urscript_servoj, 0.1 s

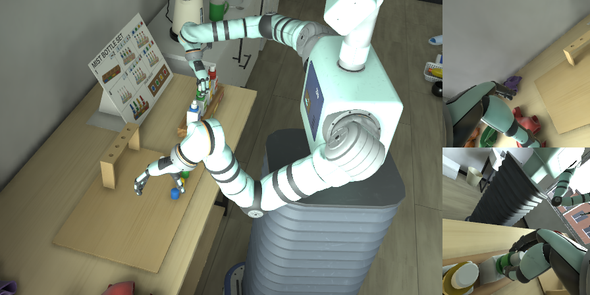R joints 23 71 -28 77 147 -113 -74, 357 -444 938, 0 0 -100, -37 93 0, 23, tips 12 20 104, 20 54 105, 5 56 105. L joints 38 -10 16 125 61 -165 62, 455 214 1103, 0 0 -100, -100 0 0, 81, tips 13 10 103, 18 -89 104, 3 -89 105. Torso joints 345. Base. Camera 390 990 1926, -7 -75 -66, -100 2 7
servoj([0.4011, 1.2403, -0.4914, 1.3433, 2.5613, -1.9731, -1.2960]) # right
rq_move(184) # right
set_thumb([0.012, 0.020, 0.104]) # right
set_index([0.020, 0.054, 0.105]) # right
set_middle([0.005, 0.056, 0.105]) # right
servoj([0.6693, -0.1749, 0.2842, 2.1810, 1.0595, -2.8811, 1.0759]) # left
rq_move(0) # left
set_thumb([0.013, 0.010, 0.103]) # left
set_index([0.018, -0.089, 0.104]) # left
set_middle([0.003, -0.089, 0.105]) # left
set_torso([0.345])
set_base([0.000, 0.000, 0.0000])

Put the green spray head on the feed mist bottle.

servoj([0.2249, 1.2958, -0.3734, 1.4525, 2.4708, -1.6311, -1.1580]) # right
rq_move(231) # right
set_thumb([0.013, 0.035, 0.100]) # right
set_index([0.019, 0.048, 0.103]) # right
set_middle([0.005, 0.049, 0.102]) # right
servoj([0.6702, -0.1784, 0.2851, 2.1836, 1.0589, -2.8852, 1.0761]) # left
set_base([0.000, 0.000, 0.0001])
